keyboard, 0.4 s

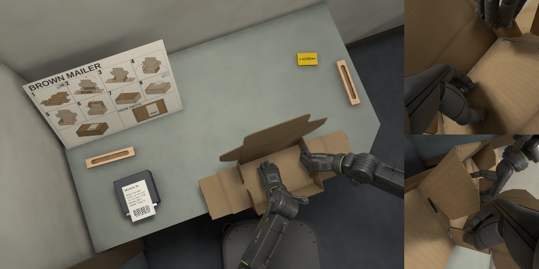R 355 1291 172, -20 81 55, -95 -2 -31, 0, tips 12 32 104, 17 43 104, 3 44 105, -11 45 102, -27 44 93. L 237 1328 106, 0 100 0, 15 0 -99, 41, tips 12 -13 104, 17 -67 105, 3 -67 105, -10 -66 102, -23 -67 92. Base. Camera 2092, 1 98 19, 100 -1 0

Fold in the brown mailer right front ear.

R> d1 f9 s4 i6 j2 L> x13 thumb 0 -7 -1 index 0 6 0 middle 0 6 -2
